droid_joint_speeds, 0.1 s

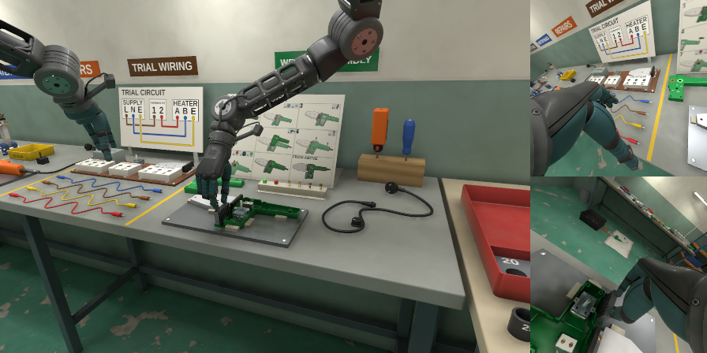R joints 31 15 -100 81 -107 54 94, 143 43 64, 0 1 -100, -86 51 0, 11, tips 15 27 124, 16 64 125, 6 44 75, -10 40 66. L joints -55 62 -15 130 -29 -44 100, 223 300 194, 5 -14 -99, -97 -25 -1, 96, tips 15 12 123, 21 -106 124, 4 -106 125, -13 -107 122. Torso joints 638. Base. Camera -571 6 399, 93 -10 -36, -13 -99 -4

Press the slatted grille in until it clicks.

[0.05, 0.06, 0.00, 0.17, -0.04, 0.05, 0.12, 0.88, 0.000, 0.000, 0.000, -0.004, 0.011, 0.004, 0.000, 0.000, 0.000, 0.000, 0.000, 0.000, 0.01, -0.01, -0.01, 0.00, 0.00, 0.00, -0.01, 0.00, 0.000, 0.000, 0.000, 0.000, 0.000, 0.000, 0.000, 0.000, 0.000, 0.000, 0.000, 0.000, -0.001, 0.000, 0.000, 0.00]
